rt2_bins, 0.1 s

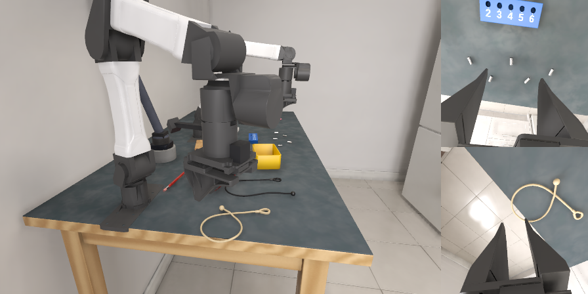R 261 -389 947, 0 1 -100, 45 89 1, 30. L 397 293 968, -4 -2 -100, 2 100 -2, 75. Camera 372 -773 1171, -18 93 -32, 98 18 -2

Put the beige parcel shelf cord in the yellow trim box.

0 126 127 123 128 128 116 153 128 128 128 128 128 128 0
